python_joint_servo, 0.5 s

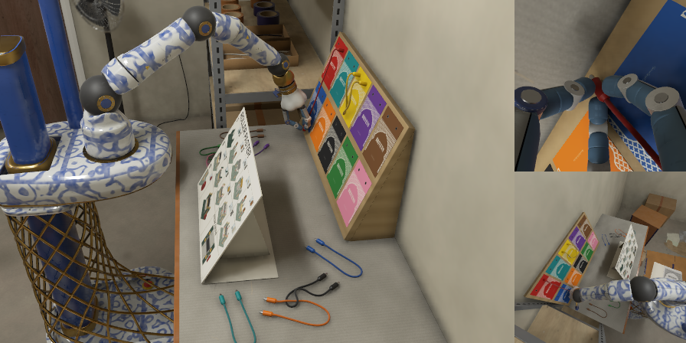R joints -22 58 2 73 -20 30 37, 683 226 58, 38 0 -93, 93 1 38, 9, tips 0 -14 146, 12 4 147, -11 4 147. Torso joints 584. Base. Camera 336 -1326 963, 10 81 -57, 99 -12 -1
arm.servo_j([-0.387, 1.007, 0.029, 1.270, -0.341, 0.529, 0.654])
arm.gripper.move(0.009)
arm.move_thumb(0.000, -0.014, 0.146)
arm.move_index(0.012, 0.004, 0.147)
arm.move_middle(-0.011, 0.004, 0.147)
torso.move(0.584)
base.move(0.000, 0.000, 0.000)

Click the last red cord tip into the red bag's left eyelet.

arm.servo_j([-0.405, 0.932, 0.017, 1.369, -0.342, 0.510, 0.675])
arm.gripper.move(0.000)
arm.move_index(0.000, 0.003, 0.142)
arm.move_middle(0.001, 0.004, 0.142)
